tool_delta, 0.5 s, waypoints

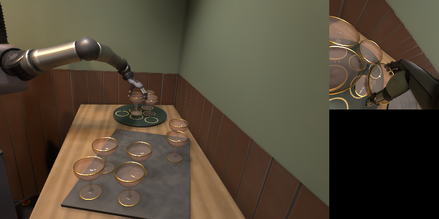R -121 393 1124, -2 100 0, 98 2 -21, 81, tips 12 -10 103, 18 89 104, 4 88 105, -10 84 103. Base. Camera 525, 3 37 93, 100 -8 0

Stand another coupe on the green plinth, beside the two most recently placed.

R500502523500497500490t500522502i499480504m499486500r500495501 B500500500
